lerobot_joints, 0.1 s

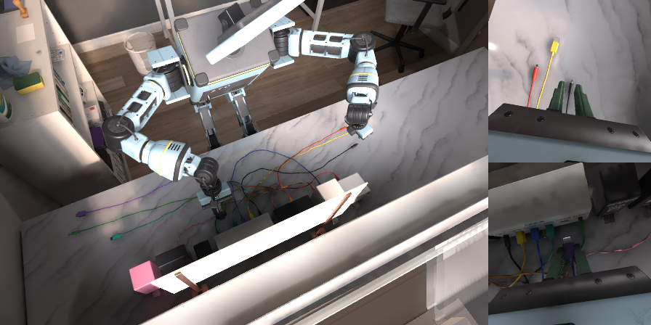R joints 138 47 -110 100 76 -64 57, 626 -265 67, 42 -1 -91, 0 -100 1, 19. L joints 139 51 -109 95 81 -100 136, 547 403 85, -4 42 -90, 100 9 0, 19. Torso joints 290. Base. Camera 987 -332 1069, -45 21 -87, 42 91 0
{"right_j1.pos": 138.2, "right_j2.pos": 47.4, "right_j3.pos": -110.3, "right_j4.pos": 100.5, "right_j5.pos": 76.1, "right_j6.pos": -64.2, "right_j7.pos": 57.4, "right_grip.pos": 17, "left_j1.pos": 139.0, "left_j2.pos": 51.4, "left_j3.pos": -109.2, "left_j4.pos": 95.0, "left_j5.pos": 81.2, "left_j6.pos": -100.1, "left_j7.pos": 136.3, "left_grip.pos": 18, "t1.pos": 290.2, "forward.pos": 0.0, "left.pos": 0.0, "turn_left.pos": 0.0}

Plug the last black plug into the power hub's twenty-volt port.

{"right_j1.pos": 136.4, "right_j2.pos": 45.7, "right_j3.pos": -110.2, "right_j4.pos": 97.0, "right_j5.pos": 75.9, "right_j6.pos": -62.9, "right_j7.pos": 56.1, "right_grip.pos": 0, "left_j1.pos": 139.0, "left_j2.pos": 51.4, "left_j3.pos": -109.2, "left_j4.pos": 95.0, "left_j5.pos": 81.2, "left_j6.pos": -100.1, "left_j7.pos": 136.3, "left_grip.pos": 18, "t1.pos": 290.1, "forward.pos": 0.0, "left.pos": 0.2, "turn_left.pos": 0.0}
